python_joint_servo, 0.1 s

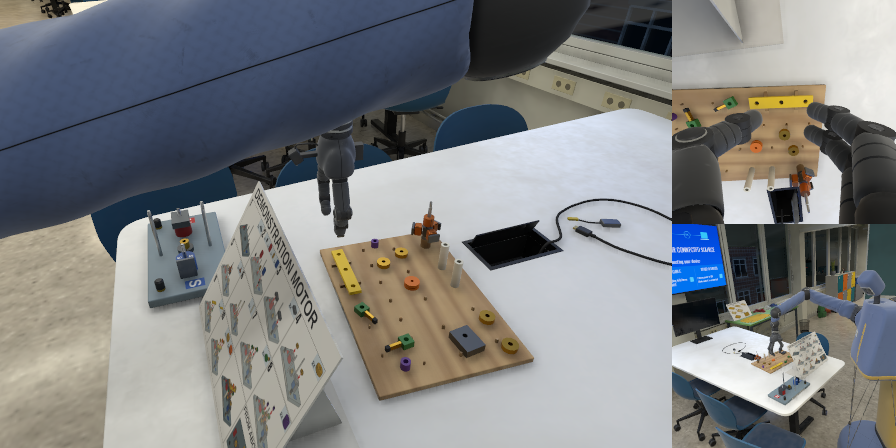R joints 112 47 -117 105 -74 10 105, 763 -329 168, 3 2 -100, 76 65 3, 52, tips 0 -38 176, 15 36 178, -15 36 178. Torso joints 620. Base. Camera 123 -710 650, 71 42 -56, 51 -86 -1
arm.servo_j([1.960, 0.828, -2.050, 1.831, -1.296, 0.182, 1.830])
arm.gripper.move(0.052)
arm.move_thumb(0.000, -0.038, 0.176)
arm.move_index(0.015, 0.036, 0.178)
arm.move_middle(-0.015, 0.036, 0.178)
torso.move(0.620)
base.move(0.000, 0.000, 0.000)

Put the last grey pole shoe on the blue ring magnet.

arm.servo_j([1.958, 0.898, -2.067, 1.809, -1.312, 0.158, 1.955])
arm.move_middle(-0.015, 0.037, 0.178)
